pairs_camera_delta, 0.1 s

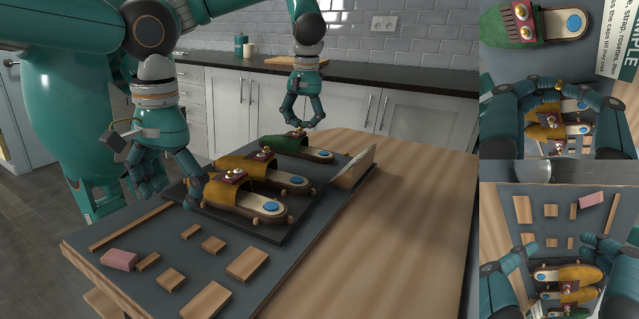R -106 58 461, 2 90 43, -83 -23 51, 60, tips 0 -39 138, 12 38 139, -12 38 139. L 158 -84 789, 0 90 43, 71 30 -64, 3, tips 0 12 129, 12 -11 131, -12 -5 129. Base. Camera 1192, 0 -90 -43

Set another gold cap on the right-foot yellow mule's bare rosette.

R: position x=+0 y=-1 z=+0 rotation rx=+0.0 ry=+0.0 rz=-0.1 grip=+1 thumb thumb_x=+0 thumb_y=+0 thumb_z=+0 index index_x=+0 index_y=+0 index_z=+0 middle middle_x=+0 middle_y=+0 middle_z=+0 | L: position x=-47 y=+10 z=-37 rotation rx=+0.0 ry=-4.5 rz=-2.1 grip=-3 thumb thumb_x=+0 thumb_y=-2 thumb_z=-2 index index_x=+0 index_y=+5 index_z=-3 middle middle_x=+0 middle_y=+0 middle_z=+0 | base forward=+0 left=+0 turn_left=+0.0
